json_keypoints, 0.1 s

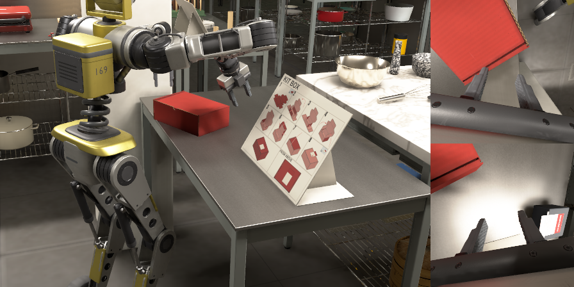R 452 -217 946, 44 -6 -89, 86 -25 44, 54. L 409 142 932, -2 -6 -100, -67 74 -4, 49. Base. Camera -1069 -1391 1583, 70 60 -39, 66 -75 2
{"right": {"points": [398.8, -208.9, 1052.8, 420.2, -207.1, 929.0, 484.1, -225.9, 962.1]}, "left": {"points": [411.2, 149.8, 1051.8, 386.3, 168.0, 930.8, 432.1, 116.8, 933.2]}, "base": [0.0, 0.0, 0.000]}

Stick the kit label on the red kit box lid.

{"right": {"points": [418.3, -240.3, 1035.5, 457.0, -248.3, 917.5, 508.3, -268.7, 954.3]}, "left": {"points": [418.2, 137.9, 1058.4, 390.6, 150.9, 938.7, 435.9, 113.5, 938.6]}, "base": [0.0, -0.1, 0.000]}
